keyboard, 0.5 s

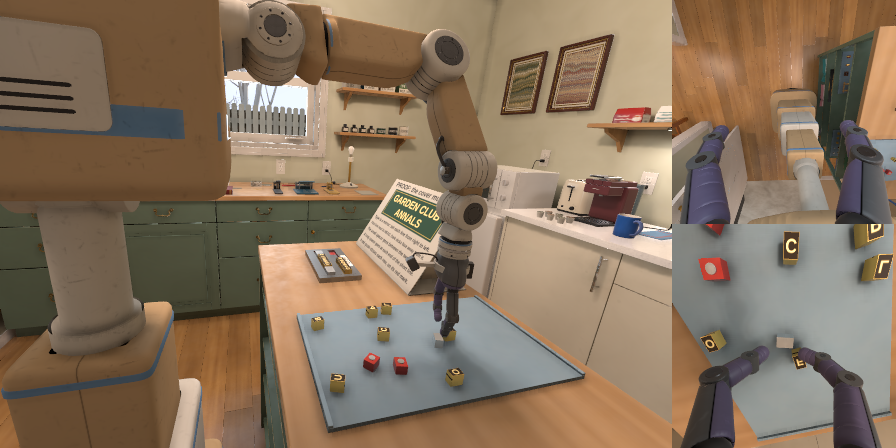R 235 353 554, 0 100 0, 7 0 100, 33, tips 0 -25 146, 0 24 146. L -571 15 807, 0 100 0, 96 0 28, 126, tips 0 75 146, 0 -74 147. Base. Camera 416, 2 27 96, 100 -6 0

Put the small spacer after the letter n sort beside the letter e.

R> a1 f29 w1 e1 x10 thumb 0 6 0 index 0 -5 0
